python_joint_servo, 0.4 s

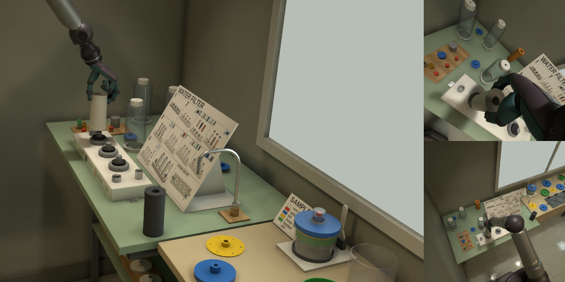R joints -7 50 -3 95 13 10 -12, 597 55 208, -21 -2 -98, 97 8 -21, 48, tips 14 14 124, 23 77 125, 7 78 125, -10 43 56, -22 42 51. Torso joints 885. Base. Camera 106 -1667 744, 45 82 -35, 89 -45 8
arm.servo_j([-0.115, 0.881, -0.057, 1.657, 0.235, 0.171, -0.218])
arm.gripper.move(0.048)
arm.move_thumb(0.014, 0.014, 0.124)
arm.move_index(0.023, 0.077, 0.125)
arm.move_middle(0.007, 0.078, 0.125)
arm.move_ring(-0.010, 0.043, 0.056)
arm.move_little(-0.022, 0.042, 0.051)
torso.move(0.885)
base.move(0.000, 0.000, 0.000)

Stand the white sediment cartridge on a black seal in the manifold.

arm.servo_j([-0.116, 0.890, -0.060, 1.633, 0.234, 0.185, -0.216])
arm.gripper.move(0.033)
arm.move_thumb(0.016, 0.036, 0.120)
arm.move_index(0.021, 0.065, 0.123)
arm.move_middle(0.007, 0.067, 0.122)
arm.move_little(-0.021, 0.041, 0.052)
